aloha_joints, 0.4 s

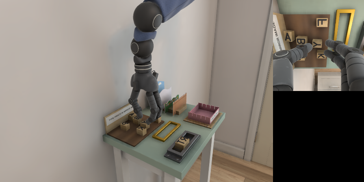R joints 121 18 -123 113 -58 18 -3, 680 -20 53, 0 0 -100, -100 -8 0, 32, tips 0 -28 177, 15 27 178, -15 26 178. Torso joints 572. Camera 215 443 409, 69 -63 -36, -69 -72 -5
[2.107, 0.318, -2.152, 1.973, -1.021, 0.316, -0.054, 0.21, 0.000, -0.028, 0.177, 0.015, 0.027, 0.178, -0.015, 0.026, 0.178, 0.572]

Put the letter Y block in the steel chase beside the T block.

[2.094, 0.316, -2.156, 1.973, -1.017, 0.301, -0.053, 0.21, 0.000, -0.028, 0.177, 0.015, 0.027, 0.178, -0.015, 0.026, 0.178, 0.572]
